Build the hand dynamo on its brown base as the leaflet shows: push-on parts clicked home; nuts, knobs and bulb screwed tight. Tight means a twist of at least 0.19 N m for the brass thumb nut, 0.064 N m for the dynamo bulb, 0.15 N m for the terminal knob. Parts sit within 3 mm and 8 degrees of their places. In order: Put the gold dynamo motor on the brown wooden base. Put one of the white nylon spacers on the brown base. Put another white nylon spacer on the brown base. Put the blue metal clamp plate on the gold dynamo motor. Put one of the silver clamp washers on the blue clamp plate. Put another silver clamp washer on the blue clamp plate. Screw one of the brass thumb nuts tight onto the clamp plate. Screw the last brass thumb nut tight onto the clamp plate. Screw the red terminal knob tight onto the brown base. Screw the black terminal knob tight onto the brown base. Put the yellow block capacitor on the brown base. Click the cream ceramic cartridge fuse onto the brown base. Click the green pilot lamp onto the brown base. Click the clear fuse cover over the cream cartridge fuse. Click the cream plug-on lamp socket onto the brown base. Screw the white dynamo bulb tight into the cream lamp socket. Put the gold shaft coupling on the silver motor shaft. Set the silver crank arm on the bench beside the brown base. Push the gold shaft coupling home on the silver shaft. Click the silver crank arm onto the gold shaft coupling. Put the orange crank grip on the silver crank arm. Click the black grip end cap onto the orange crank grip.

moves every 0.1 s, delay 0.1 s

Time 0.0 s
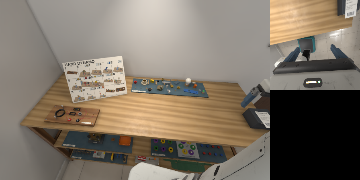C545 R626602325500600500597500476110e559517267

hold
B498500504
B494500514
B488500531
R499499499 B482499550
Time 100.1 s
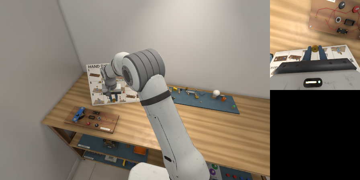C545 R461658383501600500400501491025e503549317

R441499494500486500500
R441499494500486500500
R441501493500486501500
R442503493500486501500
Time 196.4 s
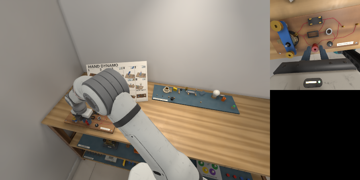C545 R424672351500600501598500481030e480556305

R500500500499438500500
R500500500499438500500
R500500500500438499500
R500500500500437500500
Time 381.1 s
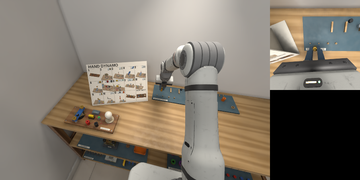C545 R547659411503598520599500487014e545546327

R444496482499494501500
R444496481500494500500
R444497480500494500500
R444497481500495500500
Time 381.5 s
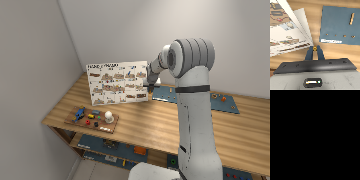C545 R524657404502598520600500494014e535542322

R445497482500495501500
R445497481500494501500
R444496480500494500500
R444496481500494500500
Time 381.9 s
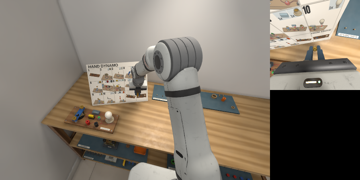C545 R501656396500598520600500502014e524540317

R444497482500494500500
R445498481499494501500
R445498481499495501500
R444498481500495501500
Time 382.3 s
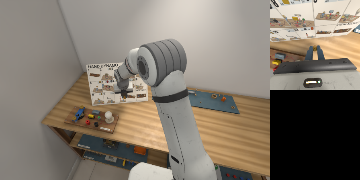C545 R478655389498598519599500510014e514540313

R444498481501494500500
R444498480500494500500
R444498481500494500500
R444498481500495501500
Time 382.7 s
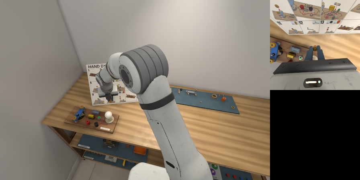C545 R456655381497598519598500518014e503542310

R445499481500495501500
R445499480500495501500
R444500481500494500500
R444502481500494500500
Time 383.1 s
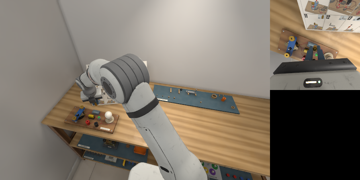C545 R433654373495598519597500525014e493547307

R445504481501494500500
R449508482501495501500
R454512484500495501500
R469516489
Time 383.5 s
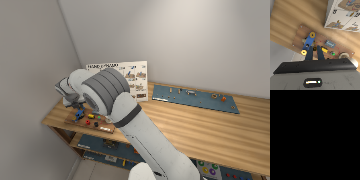C545 R411656366494598520595500532014e481555304

R483516495
R494510498
hold
hold
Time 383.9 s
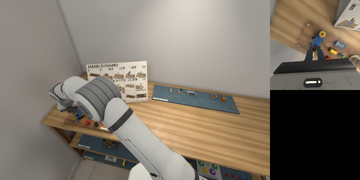C545 R405662364493598519594500534014e475561304

hold
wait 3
R500502500501499500500
R500504499
R500505499
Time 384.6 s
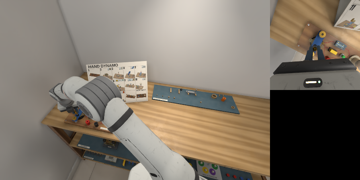C545 R405662364493598520594500535014e475561304

R500504500
R500504500
R500503500
R500503500
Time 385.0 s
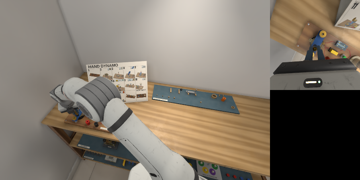C545 R405664363493598520594500535014e474562304

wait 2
R500505500
R500508501
R500510501
R500513501
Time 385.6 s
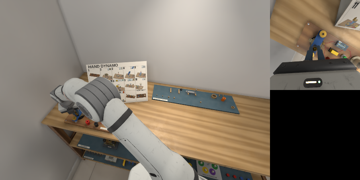C545 R404664364492598520594500535014e474562305

R500514501
R500517501
R500520501
R500521501
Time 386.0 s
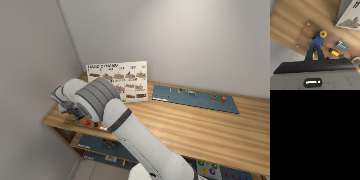C545 R404665364492597521594500535014e473563305

R500521501
R500519500498500499500
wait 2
R500515500
R501511500
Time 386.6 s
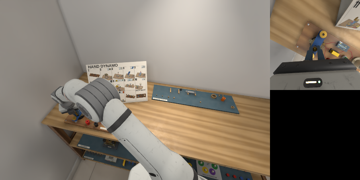C545 R404666365492597521594501535014e473564305

R501506499
R501502499
R501499499
R501498498
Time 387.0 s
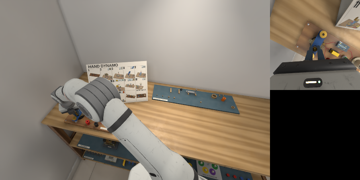C545 R404666364492598520594500535014e474563304

R500498499
R500498499
hold
hold
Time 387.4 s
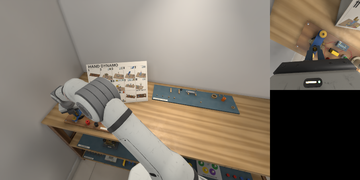C545 R405665363493598520594500535014e474563304

R500499499500500500518
hold
hold
hold
hold
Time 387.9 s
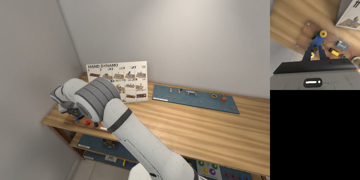C545 R405665363492598520594500535029e474563304

hold
R501495500
R501486500
R505474502
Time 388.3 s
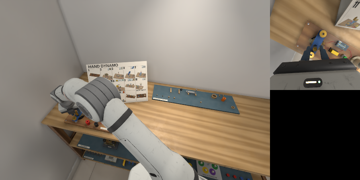C545 R405664363493598520594500535032e474562304

R513465504500498500500
R528466508499496499500
R542475513499494498500
R552486516499493498500
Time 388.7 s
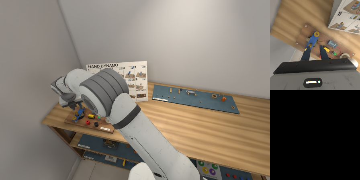C545 R412651366492598519592500538032e480554303

R556493517498492498500
R557497517498492498500
R557500517499493498500
R557502517499493497500
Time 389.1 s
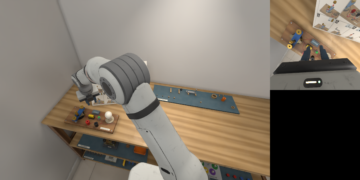C545 R435649372493598516588498548032e493545305

R557502517499492497500
R557502517499492498500
R556502517499492498500
R556503517499492498500
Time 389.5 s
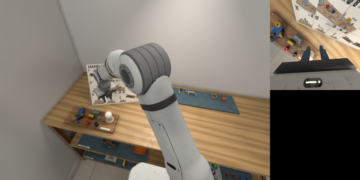C545 R458650379494599514582497558032e504540308

R556503517499492498500
R557504517499493498500
R557503517499493498500
R557504517499492498500
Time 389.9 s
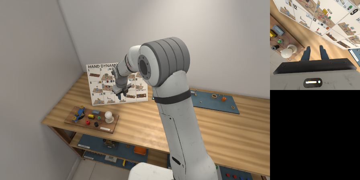C545 R481651386495599512575496566032e514538311

R556503517499492498500
R556504516499492498500
R556504516499492498500
R557504517499492498500
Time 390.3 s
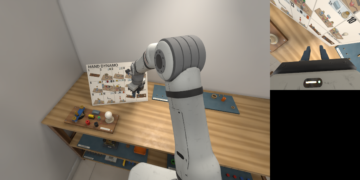C545 R504653393496599510567495574032e525538315

R557504517499492498500
R557505517499492498500
R556505517499493499500
R556504517499493499500
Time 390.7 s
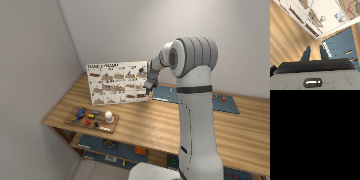C545 R527655400497600508557495582032e535541320

R557505516498492498500
R557505517499492498500
R556505517499492499500
R556505517499492499500
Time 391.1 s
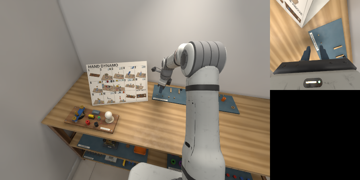C545 R550657406497600506548496587032e546546326

R556505517499492498500
R556506516499492498500
R556506516499493499500
R556507516498493499500
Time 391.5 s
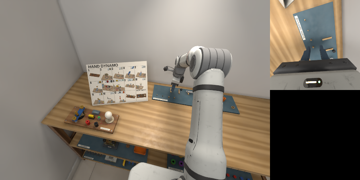C545 R573659413498600503538497593032e557553332

R556508517498492499500
R554511516499492499500
R551514515499493499500
R540516511499495499500
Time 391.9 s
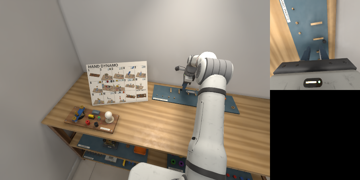C545 R595663420499600501528500596032e568566337

R525518507500497499500
R511513503500498499500
R503506501
hold
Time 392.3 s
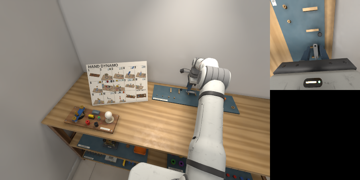C545 R604668422500600500523500597032e575577341

R500500500
hold
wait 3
R500504500
R500509500
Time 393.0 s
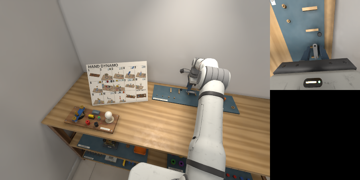C545 R605669423500600500523500597032e575577341

R500514499
R500515499
R500514499
R500511500
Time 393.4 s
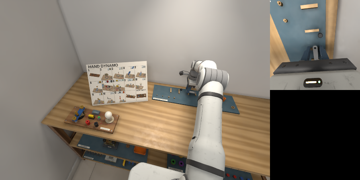C545 R605674422500600500523500597032e575580342

R500506500
hold
hold
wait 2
R499500500501500500468
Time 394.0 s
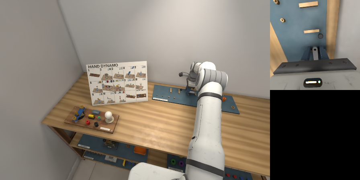C545 R605677422500600500523500597032e575581343

hold
hold
hold
hold
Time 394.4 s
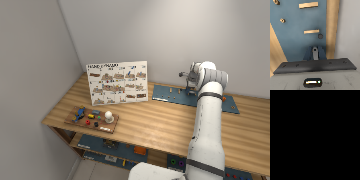C545 R604677423500600501523499597018e575581342

hold
R499495499
R498488499500501500500
R489481497500505500500
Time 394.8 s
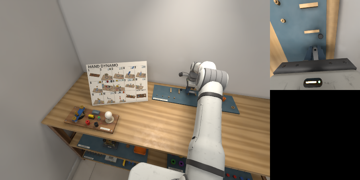C545 R604675422500600501523499597017e575580342

R477478493499511500500
R463478489499517500500
R452482485500521500500
R447486483500523500500
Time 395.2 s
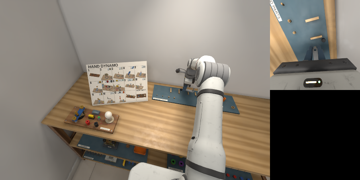C545 R594667419500600500540500592017e570571340

R445489483500525500500
R444491484500525501500
R444493483500525501500
R444493483499525500500
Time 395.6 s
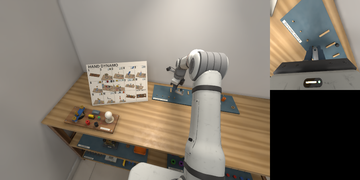C545 R571663413500600501569499573017e559558335

R445493483499526500500
R445494483500526500500
R445494483500525501500
R444494483500525501500
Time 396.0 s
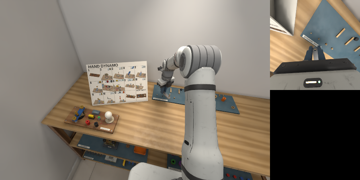C545 R549661406500600501590499544017e547550330

R444494483500526501500
R444495483500526500500
R444494483500525500500
R444495483499525500500
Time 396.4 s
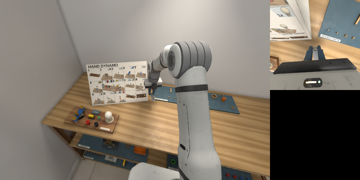C545 R526659399500600501600500510017e536545326

R445494483500526501500
R445495483500526501500
R445495483500525501500
R444495483500525500500
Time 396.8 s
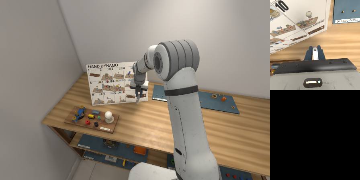C545 R503657392500600501597500474017e525543321

R444495483500526500500
R444495483500526501500
R445496483500526501500
R445496484500525501500
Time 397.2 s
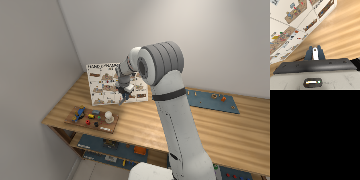C545 R481655385500600501581501442017e514543317

R444496483500525500500
R444496483500526501500
R444496483500526501500
R445496483500526501500
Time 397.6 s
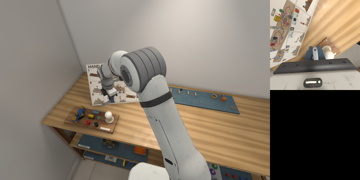C545 R458653379500600501556501417017e504545314

R444497483500525500500
R444497483500525501500
R444498483500526501500
R445499483500526501500
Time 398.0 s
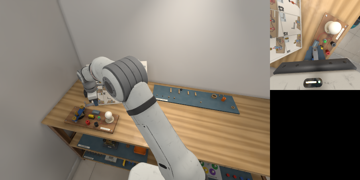C545 R435652372500600501523501403017e492550311

R444501483500525501500
R448505484500524501500
R455509486500521500500
R467513490500516500500
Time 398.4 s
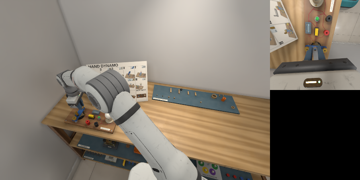C545 R414653365500600501489501401017e481559309

R479515494500509501500
R490513498500504501500
hold
hold
